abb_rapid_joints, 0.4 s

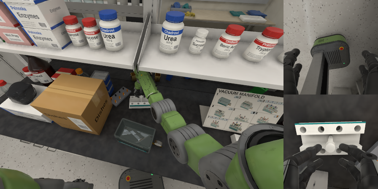R joints -12 39 20 39 138 122 66, 646 -82 1001, 0 0 -100, 11 99 0, 35, tips 18 -26 146, 18 25 147, -18 25 147, -18 -25 147. L joints 84 3 -2 65 147 99 -128, 98 436 694, -7 -28 -96, 97 -26 0, 126, tips 18 74 147, 18 -74 147, -18 -74 147, -18 74 147. Torso joints 842. Base. Head -8 51. Camera 109 -9 1683, 62 -9 -78, -14 -99 0
T_ROB_R: MoveAbsJ [-11.6,39.1,20.2,39.3,137.5,122.5,65.5], vmax, fine, tool0;
T_ROB_R: g_MoveTo 35.2;
T_ROB_R: Set_thumb [18.4,-25.8,146.4];
T_ROB_R: Set_index [18.4,25.4,146.6];
T_ROB_R: Set_middle [-18.4,25.4,146.6];
T_ROB_R: Set_ring [-18.4,-25.4,146.6];
T_ROB_L: MoveAbsJ [83.7,2.9,-1.9,64.7,147.2,99.3,-128.5], vmax, fine, tool0;
T_ROB_L: g_MoveTo 126.1;
T_ROB_L: Set_thumb [18.4,74.0,146.6];
T_ROB_L: Set_index [18.4,-74.1,146.5];
T_ROB_L: Set_middle [-18.4,-74.1,146.5];
T_ROB_L: Set_ring [-18.4,74.0,146.6];
Set_torso [842.4];
Set_base [0.0,0.0,0.0];
Set_head [-8.1,51.5];

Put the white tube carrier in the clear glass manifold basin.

T_ROB_R: MoveAbsJ [-11.5,38.7,19.6,39.9,138.6,120.9,66.4], vmax, fine, tool0;
T_ROB_R: g_MoveTo 19.4;
T_ROB_R: Set_thumb [18.4,-17.3,146.4];
T_ROB_R: Set_index [18.4,17.1,146.6];
T_ROB_R: Set_middle [-18.4,17.1,146.6];
T_ROB_R: Set_ring [-18.4,-17.2,146.6];
T_ROB_L: MoveAbsJ [83.7,3.0,-1.9,64.7,147.2,99.3,-128.5], vmax, fine, tool0;
T_ROB_L: Set_ring [-18.4,74.1,146.5];
Set_base [0.1,0.1,0.0];
